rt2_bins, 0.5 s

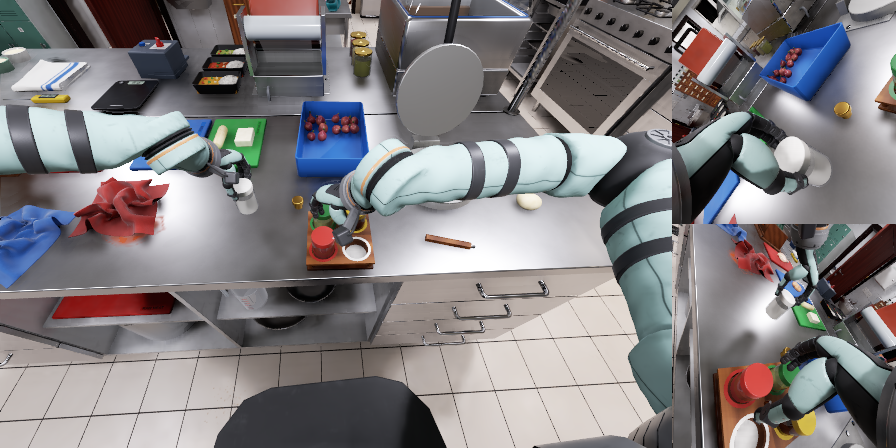R 431 -29 979, 0 1 -100, 81 58 1, 62, tips 13 1 105, 18 77 106, 3 76 106. L 553 155 971, 0 0 -100, -96 26 0, 40, tips 12 -12 105, 18 -66 106, 3 -64 105. Base. Head -6 46. Camera 135 -6 1368, 60 -7 -80, -10 -100 1

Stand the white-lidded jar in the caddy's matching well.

0 127 58 133 138 133 82 57 128 128 128 128 128 128 128 128 128 101 95 158 128 128 103 174 128 128 128 128 128 128 128 128 128 128 128 128 128 128
